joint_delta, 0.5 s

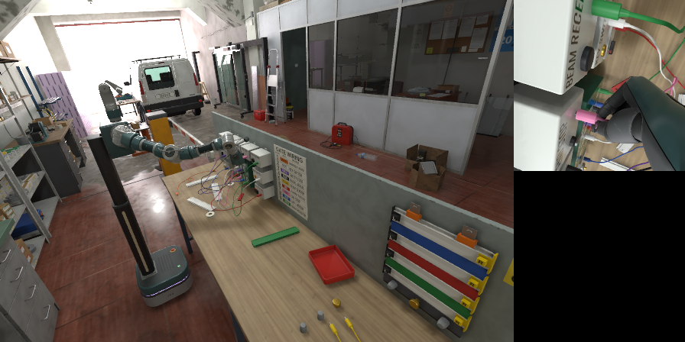R joints 61 46 -17 38 66 -87 89, 669 -469 1157, 50 77 -39, 0 -45 -89, 0, tips 12 44 125, 17 52 126, 6 44 65, -9 41 58, -21 40 53. Torso joints 886. Base. Camera 89 -1814 1763, 40 80 -44, 86 -49 -11

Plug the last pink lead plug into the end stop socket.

R523488491471491506487500t505519492i504480491m500501497r499502498l500501498 B500500500
